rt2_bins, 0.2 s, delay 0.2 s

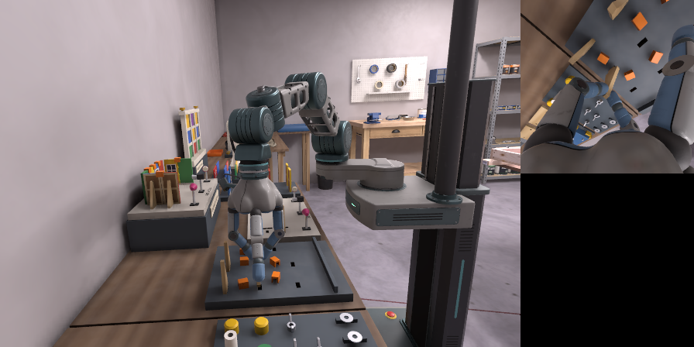R 463 430 93, 0 9 -100, -100 -7 0, 1, tips 0 -10 156, 119 0 142, 0 10 157, -120 0 141. Base. Camera 421 988 402, 5 -97 -24, -100 -4 -5

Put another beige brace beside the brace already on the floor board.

0 127 114 145 128 128 81 255 128 128 128 125 128 130 128 128 128 131 128 131 128 128 128
